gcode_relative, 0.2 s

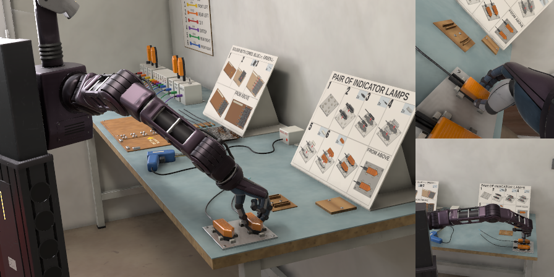R 118 -708 28, 1 -2 -100, 92 -39 2, 20, tips 13 22 104, 21 54 105, 7 54 105, -9 36 47, -18 35 43. Base. Camera -879 -1715 615, 63 73 -26, 74 -67 -7

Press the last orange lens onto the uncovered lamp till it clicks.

G91 G1 X0.7 Y-0.1 Z-2.6 A0.0 B0.0 C0.0 S4.6
